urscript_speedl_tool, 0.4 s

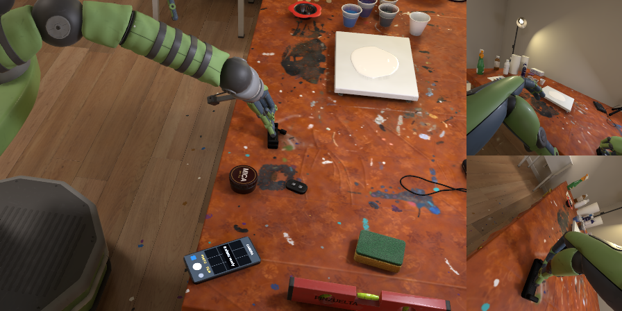R 119 919 1068, 44 89 -14, 15 7 99, 0, tips 17 31 148, 17 48 138, 7 36 78. L -90 733 1361, 63 60 -50, -73 23 -64, 118, tips 15 27 141, 23 -110 144, 6 -110 144. Camera 953, 1 69 72, 100 -2 0

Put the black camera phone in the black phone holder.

speedl(in_tool([-0.029, -0.006, -0.061, 0.00, 0.00, 0.00]), a=5) # right
rq_move(230) # right
set_thumb([-0.003, -0.069, 0.003]) # right
set_index([-0.006, 0.064, 0.030]) # right
set_middle([0.000, -0.002, 0.013]) # right
speedl(in_tool([0.000, 0.000, 0.000, 0.00, 0.00, 0.00]), a=5) # left
rq_move(0) # left
set_thumb([0.000, 0.000, 0.000]) # left
set_index([0.000, 0.000, 0.000]) # left
set_middle([0.000, 0.000, 0.000]) # left
